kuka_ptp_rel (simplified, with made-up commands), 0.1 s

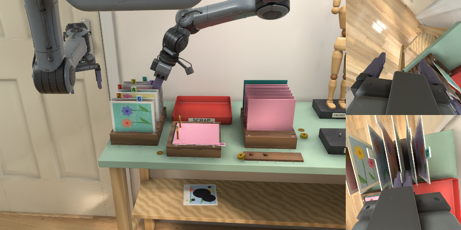R joints 55 18 -90 88 -53 -20 54, 393 64 140, 0 41 -91, 100 1 0, 6. L joints -2 3 8 103 16 -102 7, 410 333 147, 0 0 -100, 50 -87 0, 94. Torso joints 532. Base. Camera -773 -166 599, 90 13 -43, 12 -99 -4

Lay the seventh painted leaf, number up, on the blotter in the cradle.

R: PTP_REL {A1 0.83, A2 0.57, A3 0.91, A4 1.98, A5 -1.78, A6 -0.16, A7 1.75}
R: GRIP(0.5)
